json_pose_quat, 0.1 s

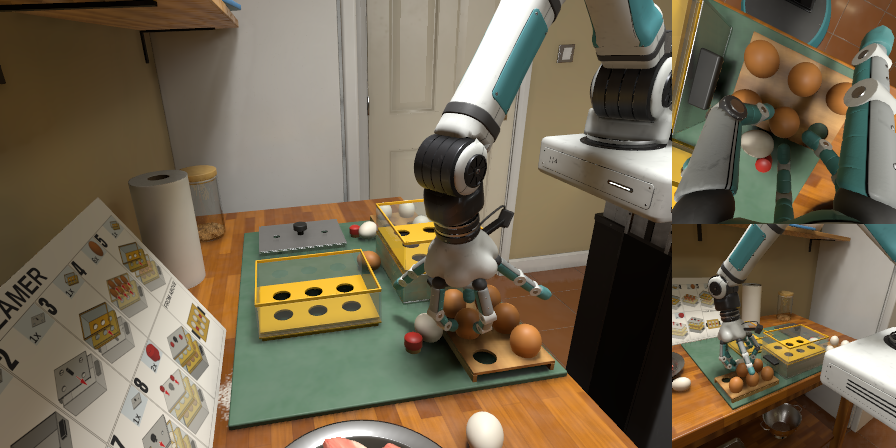R 475 226 71, -22 -13 -97, 48 85 -22, 48, tips 0 -32 146, 109 -35 133, 19 26 147, -19 26 146, -113 -36 129. Base. Camera 751 756 459, -14 -91 -38, -99 16 -4
{"arm": {"position": [0.475, 0.226, 0.071], "rotation": [0.091, -0.258, -0.957, 0.093], "gripper": 0.048, "thumb": [0.000, -0.032, 0.146], "index": [0.109, -0.035, 0.133], "middle": [0.019, 0.026, 0.147], "ring": [-0.019, 0.026, 0.146], "little": [-0.113, -0.036, 0.129]}, "base": [0.000, 0.000, 0.000]}

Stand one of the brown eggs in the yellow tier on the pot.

{"arm": {"position": [0.474, 0.225, 0.058], "rotation": [0.090, -0.258, -0.957, 0.092], "index": [0.113, -0.036, 0.129], "middle": [0.018, 0.026, 0.147], "ring": [-0.019, 0.026, 0.147]}}
